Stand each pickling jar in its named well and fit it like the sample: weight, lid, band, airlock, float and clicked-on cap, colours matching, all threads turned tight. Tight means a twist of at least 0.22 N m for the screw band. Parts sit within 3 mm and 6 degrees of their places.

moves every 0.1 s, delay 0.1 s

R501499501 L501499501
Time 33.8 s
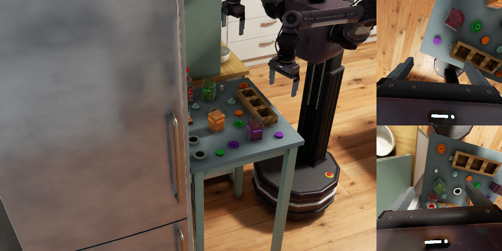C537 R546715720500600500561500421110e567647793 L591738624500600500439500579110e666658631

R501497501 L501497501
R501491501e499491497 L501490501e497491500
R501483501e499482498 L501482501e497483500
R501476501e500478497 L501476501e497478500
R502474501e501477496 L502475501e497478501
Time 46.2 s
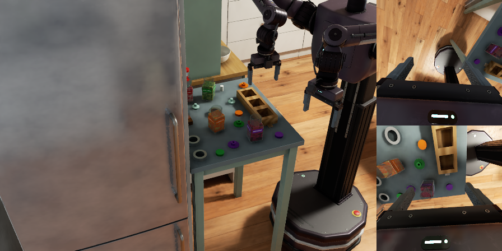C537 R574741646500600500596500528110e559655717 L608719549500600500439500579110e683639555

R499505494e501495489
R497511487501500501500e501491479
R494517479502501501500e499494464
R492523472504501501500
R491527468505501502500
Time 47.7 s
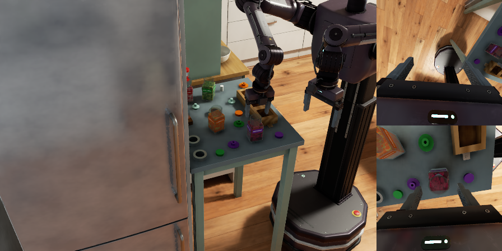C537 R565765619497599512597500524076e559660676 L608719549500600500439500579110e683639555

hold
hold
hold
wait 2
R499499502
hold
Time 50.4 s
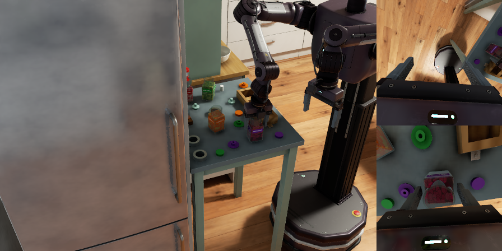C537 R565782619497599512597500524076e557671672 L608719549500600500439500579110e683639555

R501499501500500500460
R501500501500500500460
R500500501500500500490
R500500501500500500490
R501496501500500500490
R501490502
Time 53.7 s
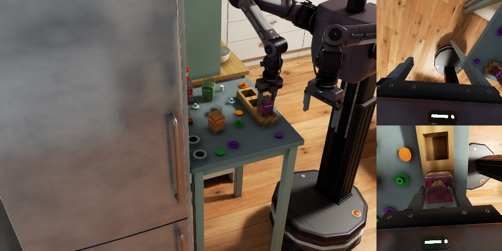C537 R581774654497599511594500533057e553664700 L608719549500600500439500579110e683639555

R501512501e496517496
R501508501e496516499
R501505501
R501502501
R502500501
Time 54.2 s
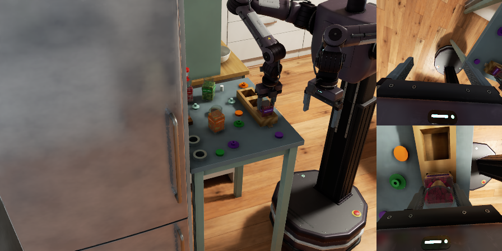C537 R581780654496599511594500533057e551671699 L608719549500600500439500579110e683639555

hold
R501500501500500500500
hold
hold
R501501501500500500519
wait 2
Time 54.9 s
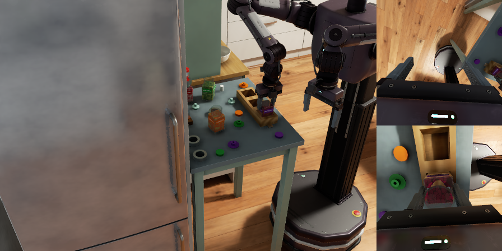C537 R581780654496599511594500533057e551671698 L608719549500600500439500579110e683639555

hold
hold
hold
hold
hold
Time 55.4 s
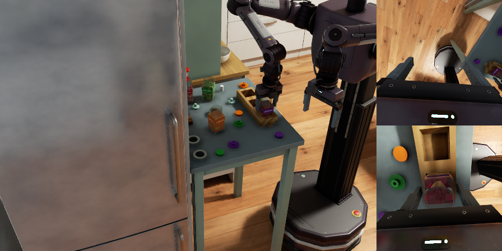C537 R581780654496599511594500533076e551671698 L608719549500600500439500579110e683639555

hold
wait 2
R501489500
R501477500
R500465501500499500500
R500459501500497500500
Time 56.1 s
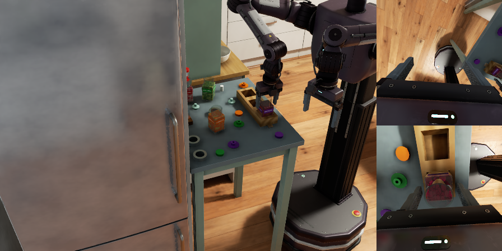C537 R581776654496599511594500533076e552669700 L608719549500600500439500579110e683639555

R496459500501491501500e509476512
R490464498501484501500e510478509
R483473496502479501500e508483506
R477481494502475501500e509483503
R469489492502470501500e509483500
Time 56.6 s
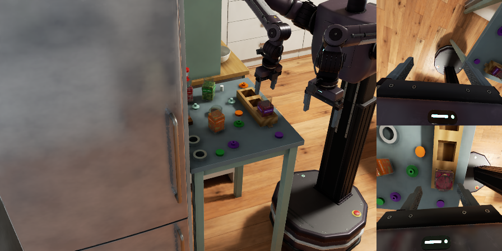C537 R576756653493599511585500553076e556658707 L608719549500600500439500579110e683639555

R464495491502466502500e505489500
R463501490501463502500e501497500
R463505490501461503500e497506503
R463507489500460503500e496509504
R463509489500459503500e495511507
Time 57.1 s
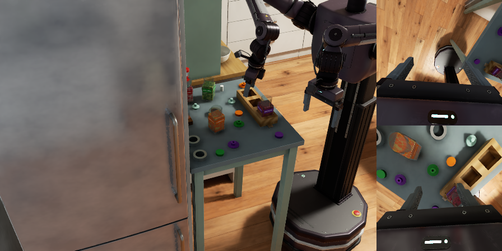C537 R557754647484598506535500594076e558654709 L608719549500600500439500579110e683639555

R462509488500459503500e492520511
R461510488499461503500e490529514
R457511488499464503500e490531512
R456512488499468503500e492525505
R466512490499479502500e494518499
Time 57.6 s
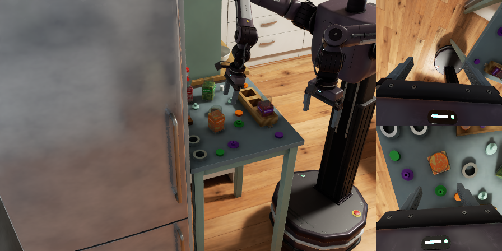C537 R535760641480598492463500593076e554665715 L608719549500600500439500579110e683639555

R478509493499490502500e495515496
R491505496e496511495
R498502498
hold
R502500501
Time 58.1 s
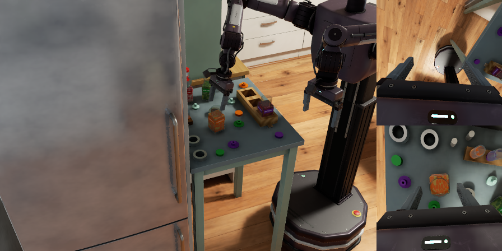C537 R523765637480597487446500584076e552672715 L608719549500600500439500579110e683639555

hold
hold
R501499500
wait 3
R502499500
R502499499
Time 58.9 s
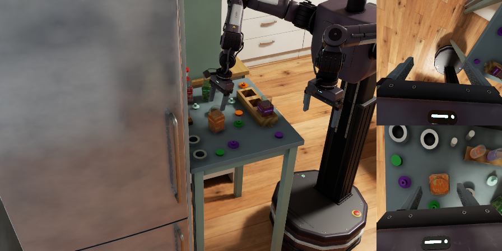C537 R523765637480597487446500584076e552672715 L608719549500600500439500579110e683639555

hold
hold
hold
R500507501500499500500
R500516501500498500500
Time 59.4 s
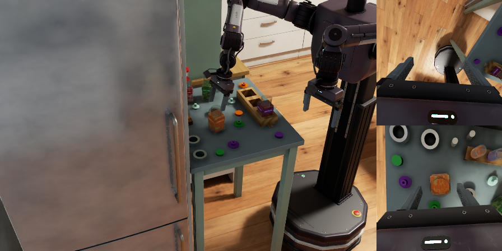C537 R524765637480597487445500584076e552672715 L608719549500600500439500579110e683639555

R500522501500498500500
R500525501e496517496
R501524500e496519495
R501521501
R501514500
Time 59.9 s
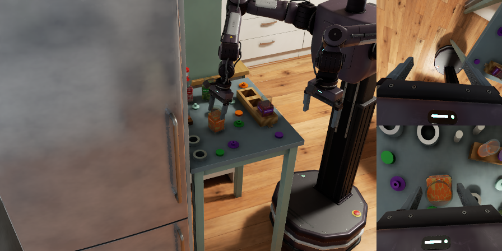C537 R523778637480597487444500583076e551679713 L608719549500600500439500579110e683639555

R502508501
R501503500
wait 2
R501499501
R501499501500500500460
R501499501500500500460
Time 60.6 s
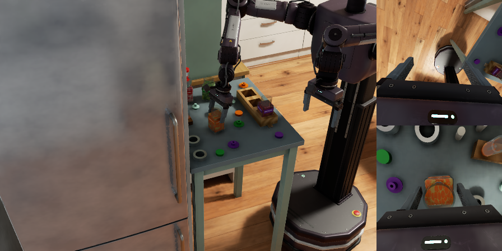C537 R523781637480597486444500583076e550681712 L608719549500600500439500579110e683639556

R501499501500500500460
hold
R502499500500500500460
R501499500500500500490
R501498500500499500490
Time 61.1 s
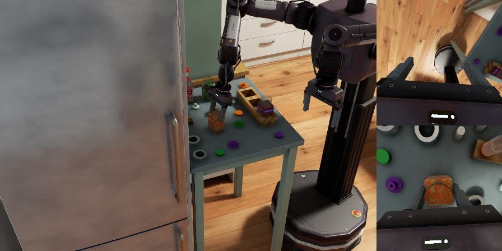C537 R523781637480597487444500583057e550681712 L608719549500600500439500579110e683639556

R502493501500499500490
R503486502500498500500
R505482504500496500500
R508480509500494500500
R514479519499489500500
